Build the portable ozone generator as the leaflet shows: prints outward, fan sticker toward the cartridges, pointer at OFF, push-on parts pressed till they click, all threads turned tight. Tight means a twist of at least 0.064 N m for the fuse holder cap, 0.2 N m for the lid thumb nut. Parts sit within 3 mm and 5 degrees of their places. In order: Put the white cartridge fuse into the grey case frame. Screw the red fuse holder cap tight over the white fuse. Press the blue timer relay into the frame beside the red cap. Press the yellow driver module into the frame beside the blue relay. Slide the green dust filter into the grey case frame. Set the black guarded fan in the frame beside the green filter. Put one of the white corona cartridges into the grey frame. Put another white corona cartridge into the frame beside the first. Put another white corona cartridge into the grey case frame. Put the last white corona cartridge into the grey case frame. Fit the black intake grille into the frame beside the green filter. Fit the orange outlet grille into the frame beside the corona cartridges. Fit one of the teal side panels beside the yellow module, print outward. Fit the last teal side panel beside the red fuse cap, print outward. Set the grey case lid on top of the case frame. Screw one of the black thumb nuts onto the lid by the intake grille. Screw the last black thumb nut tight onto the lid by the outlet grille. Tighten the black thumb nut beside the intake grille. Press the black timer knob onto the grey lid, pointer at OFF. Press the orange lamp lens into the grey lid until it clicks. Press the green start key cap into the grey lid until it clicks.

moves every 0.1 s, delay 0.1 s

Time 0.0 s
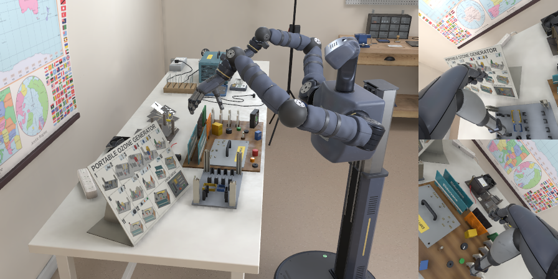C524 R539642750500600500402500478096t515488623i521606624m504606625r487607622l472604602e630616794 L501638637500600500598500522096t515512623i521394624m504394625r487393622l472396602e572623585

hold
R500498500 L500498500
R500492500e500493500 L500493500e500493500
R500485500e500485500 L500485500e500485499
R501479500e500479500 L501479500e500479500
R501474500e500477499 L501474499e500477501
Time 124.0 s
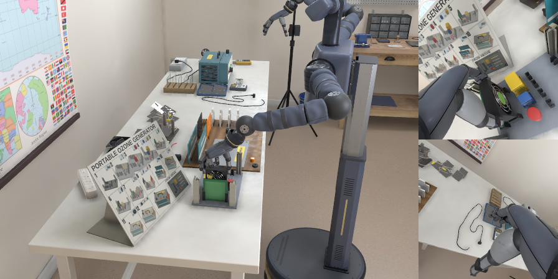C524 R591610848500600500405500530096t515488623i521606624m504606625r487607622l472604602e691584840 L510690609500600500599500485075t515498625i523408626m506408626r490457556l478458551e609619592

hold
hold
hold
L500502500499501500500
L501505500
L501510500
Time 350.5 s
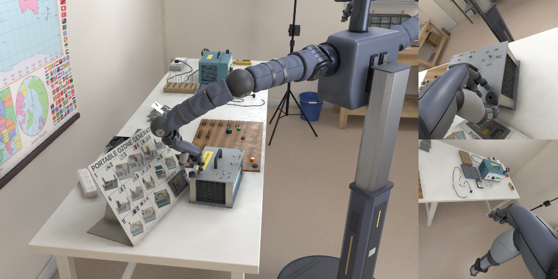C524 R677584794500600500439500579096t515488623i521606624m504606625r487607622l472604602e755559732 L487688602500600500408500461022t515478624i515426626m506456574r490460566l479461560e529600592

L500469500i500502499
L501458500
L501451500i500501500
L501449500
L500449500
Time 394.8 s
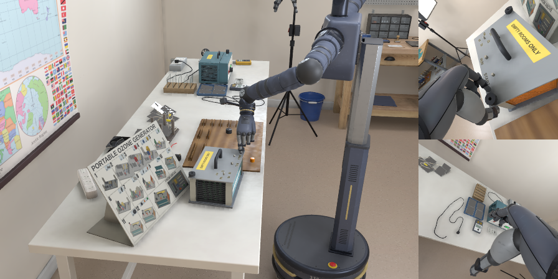C524 R608584882500600500405500532096t515488623i521606624m504606625r487607622l472604602e708559874 L536688653499600501503499600020t516478624i515430626m507456567r490459560l478459553e593601633

L500500500500447499500m499500505r500500503l500500503
L501501499500447499500l500500503
L500500500500448499500r500500502l500500502
L500500500500448499500m500500502r500500502
L500500500500448500500l501500501
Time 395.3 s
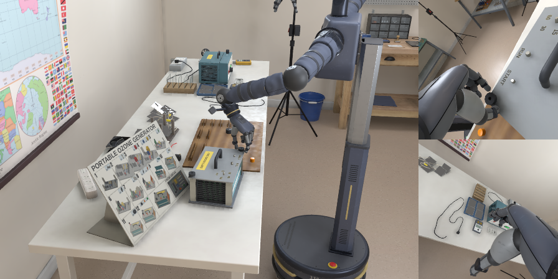C524 R608584882500600500405500532096t515488623i521606624m504606625r487607622l472604602e708559874 L536688653500600500418500558020t515478624i515428626m506456573r490459564l478460558e583610640

L500500499500448500500r500501501
L500500500500448500500r500501501
L501500500500448500500l500501501
L501500499500448500500
L501500499500448500500
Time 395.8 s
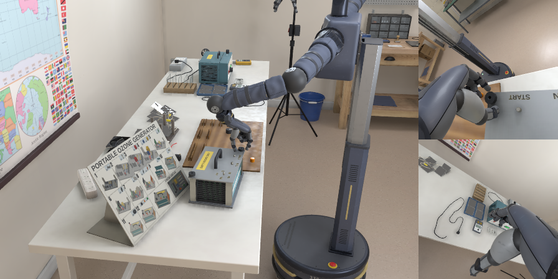C524 R608584882500600500405500532096t515488623i521606624m504606625r487607622l472604602e708559874 L536688653500600500407500464020t515478624i515428626m506456574r490460566l479461560e582612641

L500500499500448501500
L500500499500448501500
L501499499500448501500
L501499500501448501500
L501500500501448501500
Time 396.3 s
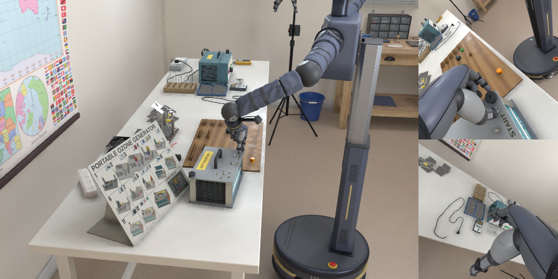C524 R608584882500600500405500532096t515488623i521606624m504606625r487607622l472604602e708559874 L535688653500600499477500403020t515478624i515428626m506456574r490460566l478461560e592604634

L501500500500448500500
L501500500500448500500e521466494
L502500500500448501500
L502500500499448501500
L503500500499448500500
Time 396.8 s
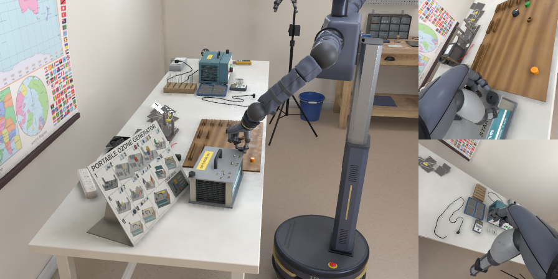C524 R608584882500600500405500532096t515488623i521606624m504606625r487607622l472604602e708559874 L535688653501600500567500426020t515478624i515428626m506456574r490460566l478461560e604586629

L502500501500448501500
L500500501500448501500
L499500501499448500500e481488509
L500501501499448500500
L501500501499449500500
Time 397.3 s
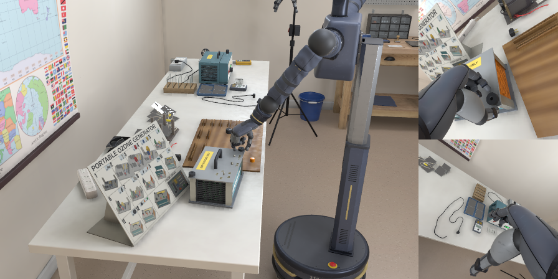C524 R608584882500600500405500532096t515488623i521606624m504606625r487607622l472604602e708559874 L535688653500600501599500515020t515478624i515428626m506456574r490460566l478461560e601575632

L502500501500455500500
L503500501500465499500
L502500501499477499500
hold
hold
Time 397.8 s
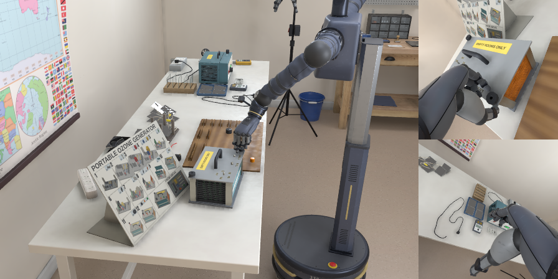C524 R608584882500600500405500532096t515488623i521606624m504606625r487607622l472604602e708559874 L536688653500600500569500572020t515478624i515428626m506456574r490460566l478461560e598585631

hold
L500500501
R501500500 L500500501t500496500i500506500
hold
Lt500496500i500506499
R499500500 L500500500t500496500i500506499
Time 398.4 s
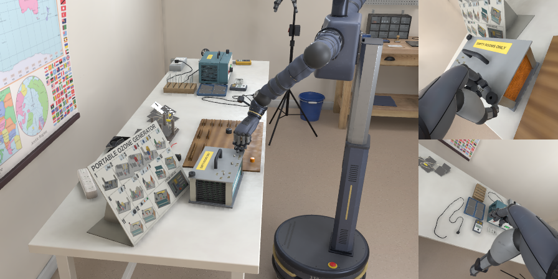C524 R608584882500600500405500532096t515488623i521606624m504606625r487607622l472604602e708559874 L536688653500600500570500572016t515475624i515432626m506456574r490460566l478461560e598586631

Li500506500
R500500500 Lt500501500i500499500
Lt500496499i501504499m500500499l500500499
Lt501490497i502509496m500500497r500500497l501500497
Lt501486496i502513496
Lm500500497r500500497l501499497
L499500500500506500500t501487497m500500497r500500497l501499497
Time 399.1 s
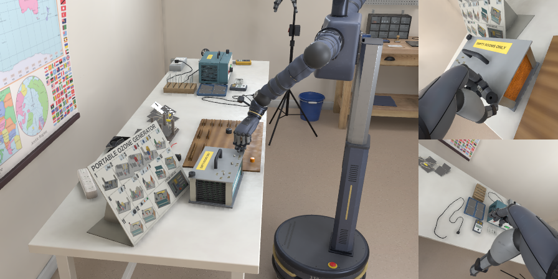C524 R608584882500600500405500532096t515488623i521606624m504606625r487607622l472604602e708559874 L536688653500600500570500572011t516472624i516436625m506456572r490460564l479461558e598586631

L499500500500516500500m500500497
L498499500500530501500i501512497m500500497r500500497l500500498
L498499501500542501500m500500497r500500497l500500498
R500500500 L499499501500550500500
L499500501501552500500t502486496m500500497r500499497l500499498
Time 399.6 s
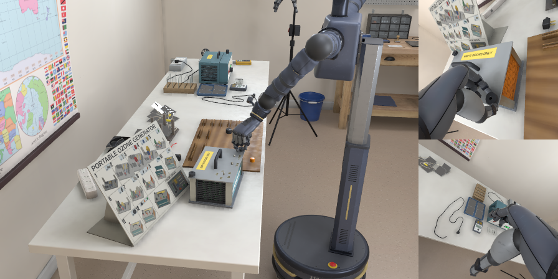C524 R608584882500600500405500532096t515488623i521606624m504606625r487607622l472604602e708559874 L535688653499600499593501538011t515473624i515437625m506456568r490460560l479460554e600578632

L500500500501551499500
L501500500500549499500m500500497
L501501501500549500500m500499498r499499499l500499499
R500500500 L501500501501550500500
L501500500501551499500t499488497i502513496m500499499r499499499l500499499
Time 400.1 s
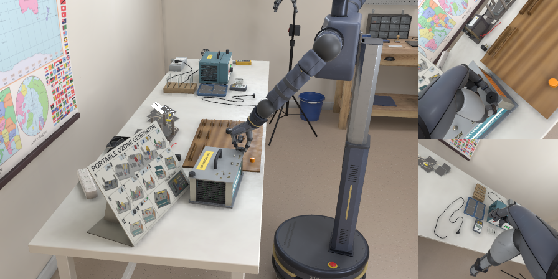C524 R608584882500600500405500532096t515488623i521606624m504606625r487607622l472604602e708559874 L535688653500600499585500448010t516471624i515436625m506456564r490459557l479459552e607581629

L501501500500552499500
L501500500500552500500
L502500500500552499500
L502501499500552499500
L501501499500552499500t500491498i502513496r500499500
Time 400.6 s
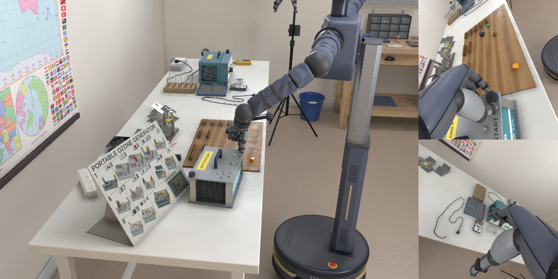C524 R608584882500600500405500532096t515488623i521606624m504606625r487607622l472604602e708559874 L535688653499600500505500400011t515471624i515435625m507455563r490458556l478458551e598596631

L501500499499552499500t501490498
L501500499499552499500t502490497i503514495
L501501499499552499500t502489497i503515495
L501501498499552499500
L501500498499552500500i502513496
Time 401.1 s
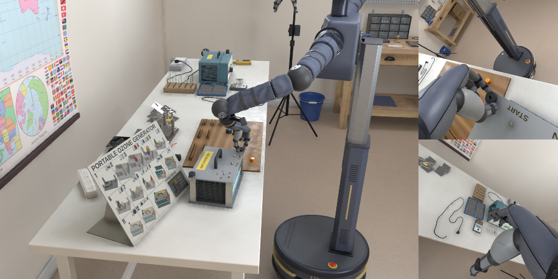C524 R608584882500600500405500532096t515488623i521606624m504606625r487607622l472604602e708559874 L536688654500600501421500439011t514471624i516436625m507455563r490457556l478458551e585610638

L500500498499552500500
L500501498499552500500
L499500499500552500500t503490498
L500500500500552500500t504489497i502513496e501491497
L500501499499552500500
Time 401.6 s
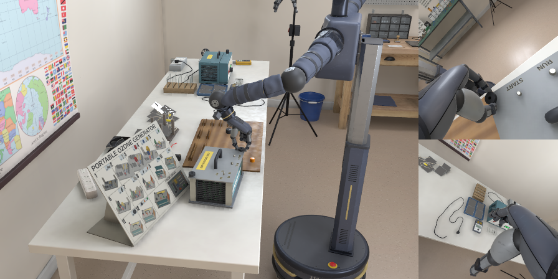C524 R608584882500600500405500532096t515488623i521606624m504606625r487607622l472604602e708559874 L536688653500600501405500531011t514471624i516436625m507455563r490457556l478458551e581612641

L499501499499552500500t503488497
L499500499500552500500
L499501499500552500500
L499501499500552500500
L499500499500548500500
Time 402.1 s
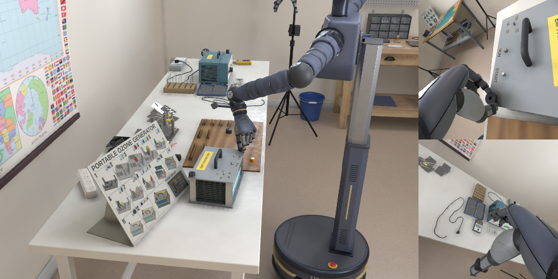C524 R608584882500600500405500532096t515488623i521606624m504606625r487607622l472604602e708559874 L536688653500600500472500596011t515472624i516437625m507455563r490457556l478458551e587606636

L499500500500538500500t501489497i501511497
L499500500500530500500t500493498i501507498
L499500500500528501500t500496499i501504499
L499500500500523501500m500500501r500500501l500500501
L500500500500512500500i501505499m500501502
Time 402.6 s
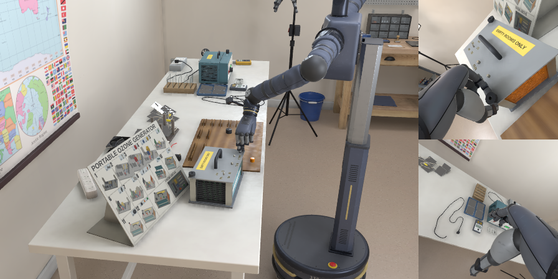C524 R608584882500600500405500532096t515488623i521606624m504606625r487607622l472604602e708559874 L536688653500600500541500591012t516473624i515436625m507455563r490457556l478458551e597597631

Lt499495499l501501501
hold
hold
L501501499500514500500
L501501499500527500500
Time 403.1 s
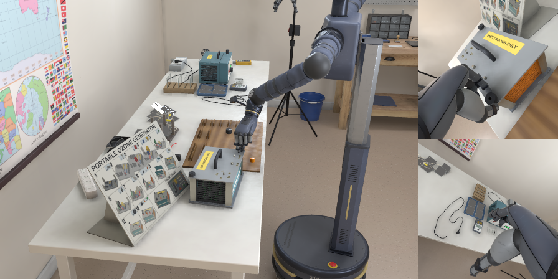C524 R608584882500600500405500532096t515488623i521606624m504606625r487607622l472604602e708559874 L535688653500600500551500586012t517473624i516436625m507456565r490457557l479459552e599596630

L502500499500521500500t499493499i501506499r500500501
Lt499492498i501507498r500500499
Lt498495499i500506499m500499499l500499500
Lt498496499r500500499
Lt499497499i501504499m500499500
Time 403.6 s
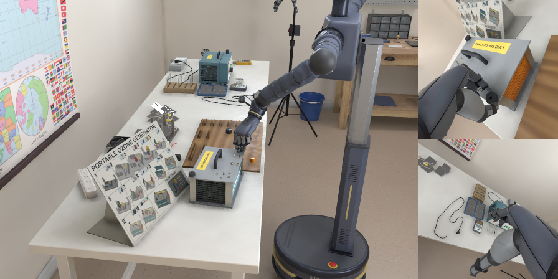C524 R608584882500600500405500532096t515488623i521606624m504606625r487607622l472604602e708559874 L536688653500600500571500570010t517471624i515436625m507456564r490458557l479459552e603591629

Lt500499500i500501500m500501501l500501500
Lt501500500i501499500
Lt500502500i500498500
Lt500503500i500496500
Lt500504500i500495500
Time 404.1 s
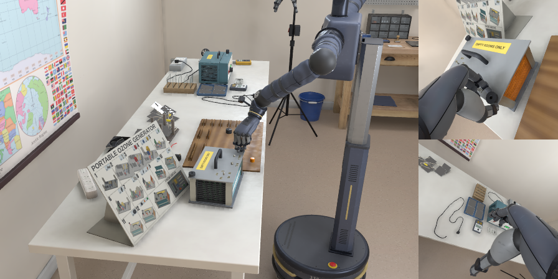C524 R608584882500600500405500532096t515488623i521606624m504606625r487607622l472604602e708559874 L536688653500600500571500570013t517473624i516435625m507456565r490458557l478459552e603591629

Lt499505500i499493500m500500504r500500503l501500502
Li499493500m500500506r500501504l501501505
L499501500i499494500m500500506r500501503
Lt499501500i500496500m500500505r500502504
L500500500500499500500m500500504r500502504l500500503
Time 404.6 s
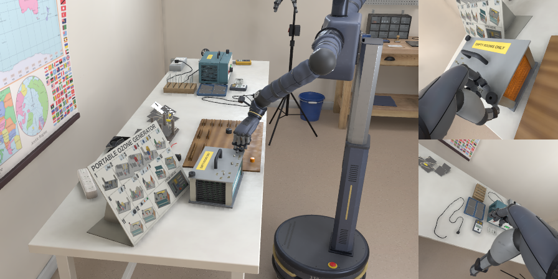C524 R608584882500600500405500532096t515488623i521606624m504606625r487607622l472604602e708559874 L536688653500600500571500570021t516478624i515428625m507456571r490459561l479460556e603591629

L500500500500491500500l500500502
L499500500501481500500r500500502l500500502
L499501500501470500500i500502500r500500502
L500501500500461500500
L500501500500457499500i500503500r500500501
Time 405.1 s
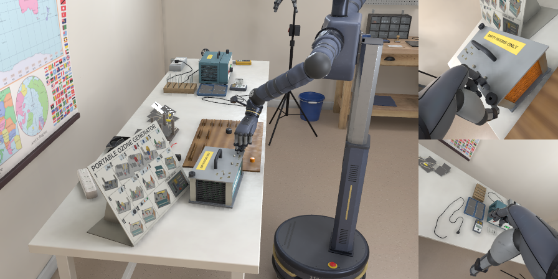C524 R608584882500600500405500532096t515488623i521606624m504606625r487607622l472604602e708559874 L536688653499600501544500590023t515479624i515426625m507456574r490460565l478460559e599595630

L500501500500456499500
L500501500500456499500i500501501
L500501500500457499500
L500501500500465499500
L500501500500475499500
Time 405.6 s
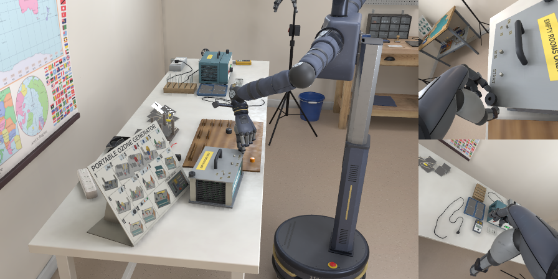C524 R608584882500600500405500532096t515488623i521606624m504606625r487607622l472604602e708559874 L536688653500600500466500594021t515479624i516429626m507456574r490460566l478460559e588606636

L501501500500486500500i499499500
hold
hold
hold
Lt500492500i501511500
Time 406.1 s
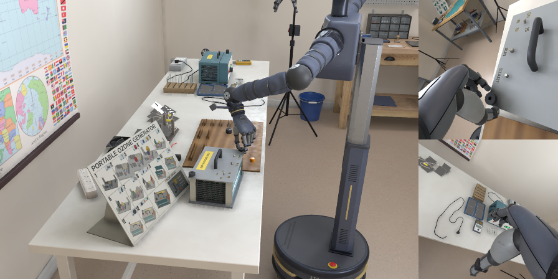C524 R608584882500600500405500532096t515488623i521606624m504606625r487607622l472604602e708559874 L536688653500600500450500587022t515479624i515428626m507456574r490460566l478460559e585608638

L499500500t500488500i501513500
Lt500488500i500508499
Lt500498499i501507498
R500500500 L499500500t502483494i504522492m500500498r500499498l501500499
Lt503469487i507535484m500500497r500500497l501500497
Lt505462482i509542478
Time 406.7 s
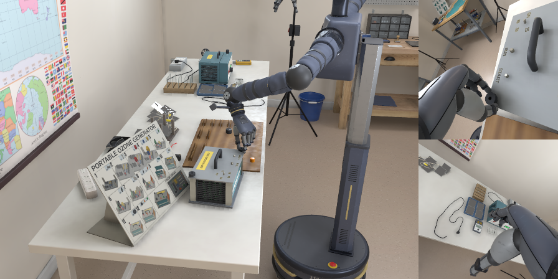C524 R608584882500600500405500532096t515488623i521606624m504606625r487607622l472604602e708559874 L536688653500600500450500587013t515473624i515433626m507456574r490460565l478460559e585608638

Lm500500497r500500497
Lm500500497r500500497l500500498
Lt503465483m500500497l500500498
Lm500500497r500500497l500499498
R498499498
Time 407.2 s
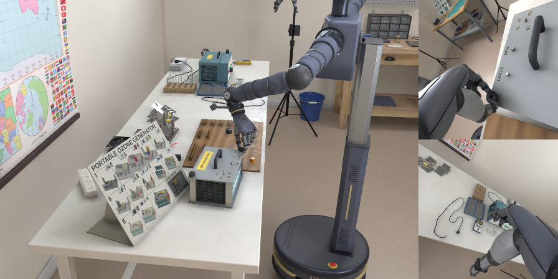C524 R608584883500600500405500532096t515488623i521606624m504606625r487607622l472604602e708559874 L536688654501600500450501587009t517469623i515436626m507456569r490460561l479460555e585609638

Lm500500497r500499497l500499498
hold
Lm500500497l500499498
hold
Lm500499498r499499499l500499498
L497499496500506501500
L497499496500515501500
L497499496500522501500t502466483r500498499
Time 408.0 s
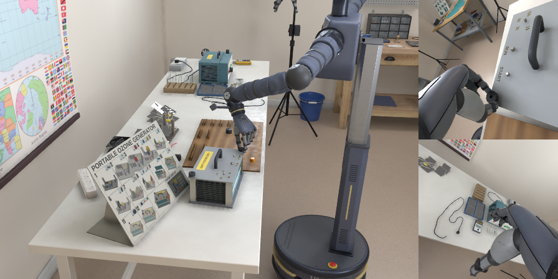C524 R608584883500600500405500532096t515488623i521606624m504606625r487607622l472604602e708559874 L536688654501600500453501588009t517469624i515436626m507455563r490459557l478458551e585609638

L496499496500524502500
L494499495500519502500
R497500498 L492499496501511502500t498467484
hold
R496500498 Lt501466484i508538479
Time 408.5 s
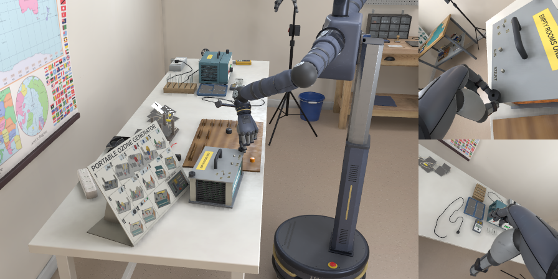C524 R609584883500600500405500532096t515488623i521606624m504606625r487607622l472604602e708559874 L538688654502600500482501598008t519469623i515437626m507455563r490457556l478458550e589606636

hold
Lt501482494i504521492
Lt501500500i500499500
Lt500502500i500498500
Lt500503500i500497500
L491500497500501502500t500503500i500497500
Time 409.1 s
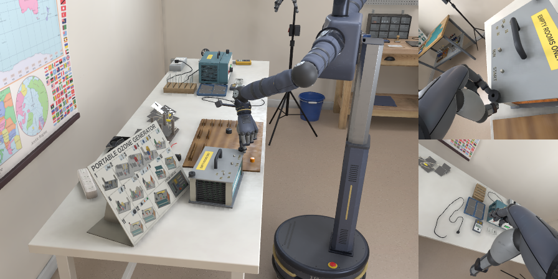C524 R609584882500600500405500532096t515488623i521606624m504606625r487607622l472604602e708559874 L538688654502600500483500598012t517471624i515433626m507455563r490457556l478458550e589605635

Lt500507500i501495499m500500502r500501502l500501501
Lt499507500i501496499m500501506r500503503l501502505
Lt498506501r500502506l500502504
L496499499t498502500m499500506r500501504l501502506
R498500500 Lt499500500i502502499m499500506
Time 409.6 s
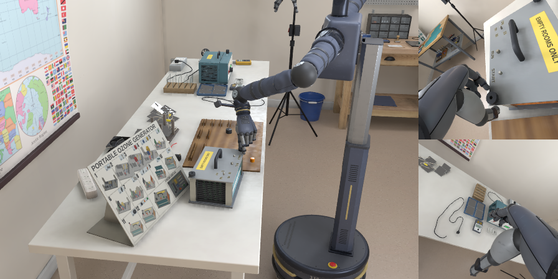C524 R608584882500600500405500532096t515488623i521606624m504606625r487607622l472604602e708559874 L536688653501600500483500599024t516479624i514425625m507456568r490460560l478460554e589605635

L497499499500495501500r500500502l501501504
L497500500500484501500i503504500m500500502r500500502
L498501500500470500500t500500501i501502501m500500501r500500502
L500500500500457500500i500501501r500500502
L501500500500455500500i499500500r500500502
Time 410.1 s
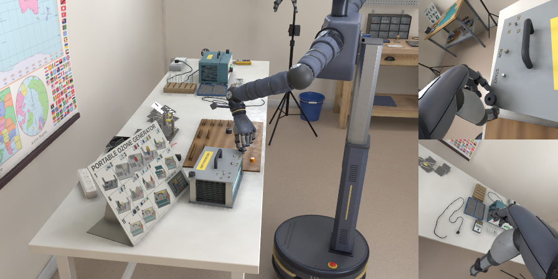C524 R608584882500600500405500532096t515488623i521606624m504606625r487607622l472604602e708559874 L535688653500600500452500588022t515479624i516428625m506456573r490459564l479461559e586608637

R500500499 L501500500500463499500i499500500m500500501r500500502
L500500500500477499500e493502505
L500500500500490500500
hold
hold
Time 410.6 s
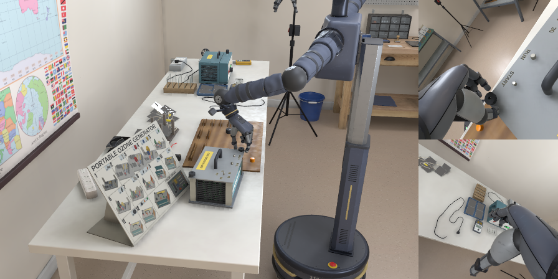C524 R608584882500600500405500532096t515488623i521606624m504606625r487607622l472604602e708559874 L536688653500600500417500556022t515479625i515427625m506456574r490460566l479461559e582611641

L500500500
Lt500490500i500509500
L500501501t500487500i500512500
Li501512500
R500500500 Lt500492498i500507498m500500499
Lt501485495i502514495m500500497r500500498l500499498
Lt502476491i503522491r500500497l501500497
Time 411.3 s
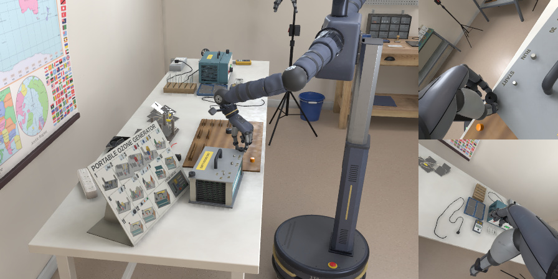C524 R608584882500600500405500532096t515488623i521606624m504606625r487607622l472604602e708559874 L536688653500600500417500556010t515471625i515435626m506456574r490460566l479461559e582611641

Lt503475491i504522491m500500497
Lt503475491i504523491m500500497r500500497l501499497
Lm500500497r500500497l501500497
Lm500500497
Lm500500497r500500497l500500498
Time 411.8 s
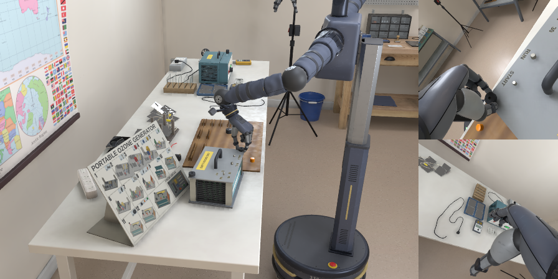C524 R608584882500600500405500532096t515488623i521606624m504606625r487607622l472604602e708559874 L536688653500600500418500557009t515470624i515437625m506456569r490460561l479461555e582611641

L500501500500506500500
L501501500500517500500m500500497r500499497l500499498
L501501500500519500500
L500501500500511499500m500500497l500499499
Lt499476491r499499499l500499499
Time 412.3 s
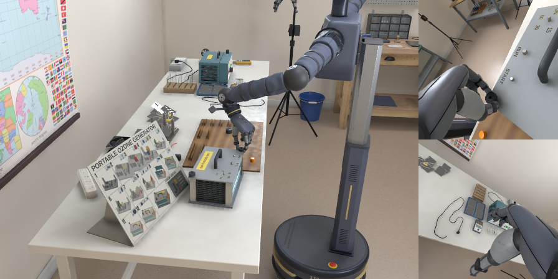C524 R608584882500600500405500532096t515488623i521606624m504606625r487607622l472604602e708559874 L536688654500600500430500572008t518470624i515437625m507456565r490459557l479460552e583610640

hold
Lt497476491m500499499r499499499l500499499
L500501499500506500500
L500501499500517501500
L500501499500519501500
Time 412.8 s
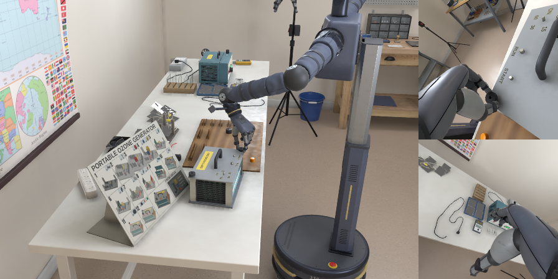C524 R608584882500600500405500532096t515488623i521606624m504606625r487607622l472604602e708559874 L536688654500600500436500577008t519469624i515437625m507455563r490458556l478458551e583610639

L500501499500511500500
L499501499500504500500
Lt494476491i504523491r500499499
hold
L499501499500507500500
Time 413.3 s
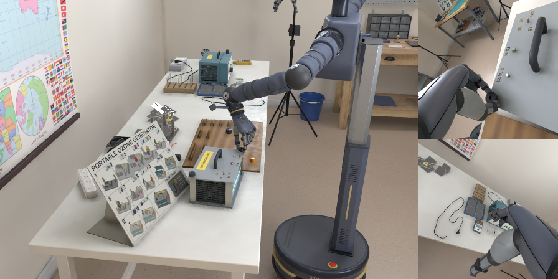C524 R608584882500600500405500532096t515488623i521606624m504606625r487607622l472604602e708559874 L536688654500600500447500585008t520469624i515437625m507455563r490458556l478458551e585609638

L499501499500518500500t493476491
L500501499500520500500
L500501499
R500500500 L499501500500504500500t492476491
hold
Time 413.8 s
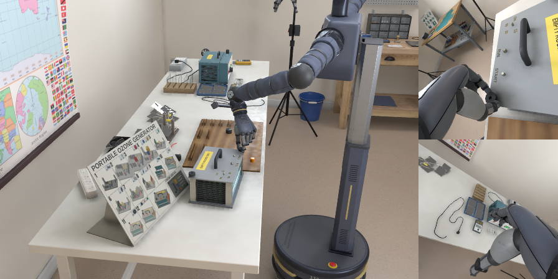C524 R608584882500600500405500532096t515488623i521606624m504606625r487607622l472604602e708559874 L536688654500600500466500594008t520469624i515437625m507455563r490457556l478458551e586607637

L500501499
L500501499500507501500t491477491i505524490
L500501500500518500500
L500501500500519500500
R500499499 L503501499500511499500t493477491i498520492
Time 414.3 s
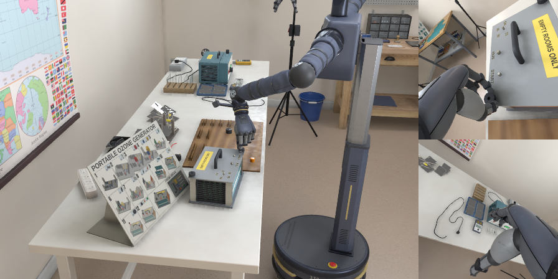C524 R608585882500600500405500532096t515488623i521606624m504606625r487607622l472604602e708559874 L535688653500600499481500598006t517468624i522440624m507455563r490457556l478458551e588606636

Lt502478492
hold
R505499499
R505499499 L511500498t504481493
Lt502490497i500505498m500501503r500501502l500500502
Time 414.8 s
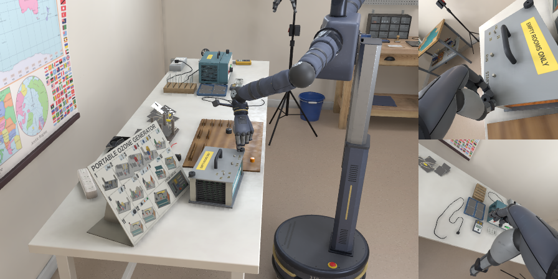C524 R607584882500600500405500532096t515488623i521606624m504606625r487607622l472604602e708559874 L533688653499600500487500599000t515465623i518445623m507455563r490457556l478458551e589605636

Lt500505500i498491501m500503505r500502506l501501503
L509499501t497517502i498482503m500500507r500502509l500501506
Lt495520502i497480503m500500505l500502504
Lt494518501i497483502m500500503
R503500500 L502500501t497508501i498488501m500500502r500500502l500500502
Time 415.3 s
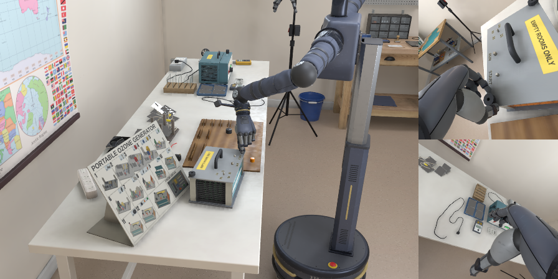C524 R607584882500600500405500532096t515488623i521606624m504606625r487607622l472604602e707559874 L536688653500600499487501599019t516477624i515429625m507456570r490460564l478460556e589605635

L498501501t500501500i500498500m500500504l501500502
L497501501501498500500t501497500i501503500r500500501
L498501500501490500500i501506500
L500501500500480500500i501506500l500500501
L500501501500470500500i500506499
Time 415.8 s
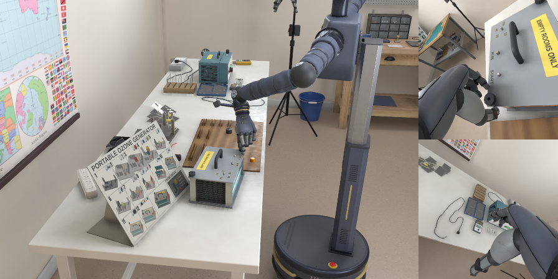C524 R608584882500600500405500532096t515488623i521606624m504606625r487607622l472604602e708559874 L536688653500600500477500597024t515479624i515425626m507456574r490460566l479460558e589605635

L500501501500465500500i500504499
L499501500501469500500
L500500500501478500500l501501501
L501500500500489500500
Li500499501
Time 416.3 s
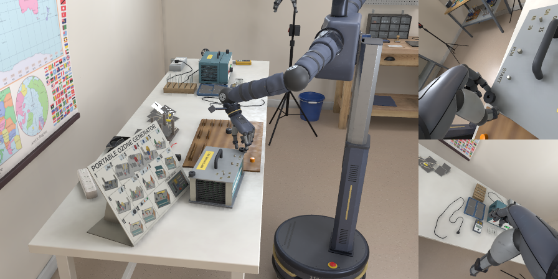C524 R608584882500600500405500532096t515488623i521606624m504606625r487607622l472604602e708559874 L535688654500600500433500574021t515479624i515430625m507456574r490460566l479461559e583610639

hold
Li500498500
R499500500 L500500499t500494500i500506500
L501500498t500488500i500512500
L502500498t501500500
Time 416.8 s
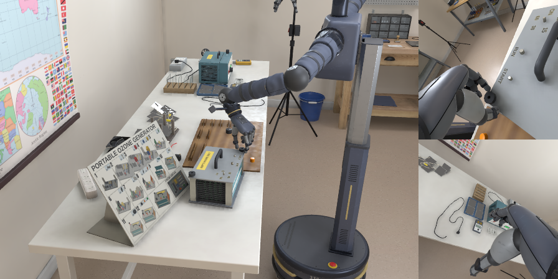C524 R608584882500600500405500532096t515488623i521606624m504606625r487607622l472604602e708559874 L536688653500600500433500574019t514478624i515431625m507456574r490460566l479461560e583610639

Lt502496499i501502499
L501500499t503486496i502510495m500500497r500500498l500499498
Lt505473492i504520491r500500497l500500497
Lt505469489i504524489m500500497l501500497
Lt506472490i504525489m500500497r500500497l501500497
